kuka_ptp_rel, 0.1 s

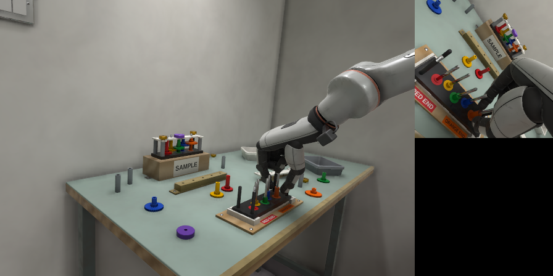R joints -31 -16 132 -24 24 -9, 491 232 854, 26 -17 -95, 73 68 8, 5, tips 21 47 176, 22 85 178, 9 62 104, -14 57 94, -30 56 85. Torso joints 302. Base. Camera -83 515 1065, 97 -16 -17, -15 -99 7

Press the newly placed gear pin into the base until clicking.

PTP_REL {A1 -0.02, A2 0.22, A3 0.28, A4 -0.33, A5 -0.54, A6 0.65}
GRIP(5.0)
SET_middle({middle_x -0.3, middle_y -0.3, middle_z 1.0})
